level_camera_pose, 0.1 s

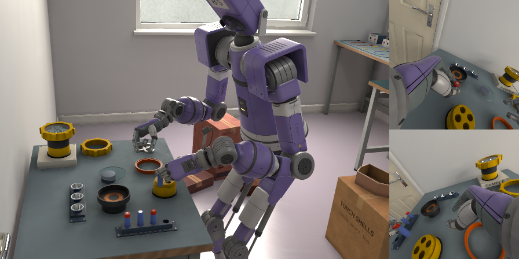R -145 685 1360, 6 57 -82, -100 0 -7, 15, tips 15 25 124, 16 68 125, 6 43 74, -10 40 66. L -69 671 1183, -60 58 54, 67 0 74, 4, tips 15 -33 125, 16 -60 125, 6 -45 63, -10 -43 56. Base. Camera 794, 2 40 92, 100 -6 0
R464671590506557418400500493015t500500500i500500500m500500500r500500500 L483668546440558554567500574004t500500500i500500500m500500500r500500500 B500500500

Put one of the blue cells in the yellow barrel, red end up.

R464671590506558419400500492015r500500499 L482669556446558561575500566000t501488496i502512496r500501500
